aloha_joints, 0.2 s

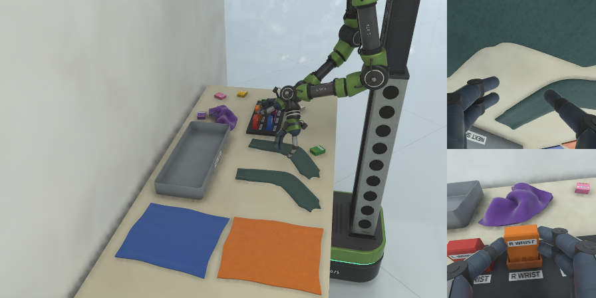R joints -37 -13 67 -15 18 118, 450 -32 73, 91 -2 -41, -2 -100 0, 36, tips 0 -26 145, 12 27 146, -12 27 146. L joints -6 -23 97 -38 -95 -33, 289 300 66, 23 20 -95, -66 75 0, 57, tips 0 38 145, 12 -37 147, -12 -37 146. Torso joints 828. Base. Camera 151 1810 1080, 22 -80 -55, -97 -23 -4
[-0.096, -0.407, 1.694, -0.662, -1.660, -0.568, 0.46, 0.000, 0.038, 0.145, 0.012, -0.037, 0.147, -0.012, -0.037, 0.146, -0.640, -0.231, 1.171, -0.258, 0.320, 2.068, 0.29, 0.000, -0.026, 0.145, 0.012, 0.027, 0.146, -0.012, 0.027, 0.146, 0.828, 0.000, 0.000, 0.000]

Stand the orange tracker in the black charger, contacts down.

[-0.096, -0.407, 1.693, -0.662, -1.660, -0.568, 0.46, 0.000, 0.038, 0.145, 0.012, -0.038, 0.147, -0.012, -0.036, 0.146, -0.640, -0.223, 1.152, -0.249, 0.330, 2.059, 0.17, 0.000, -0.010, 0.140, 0.012, 0.014, 0.143, -0.012, 0.014, 0.142, 0.828, 0.000, 0.000, 0.000]
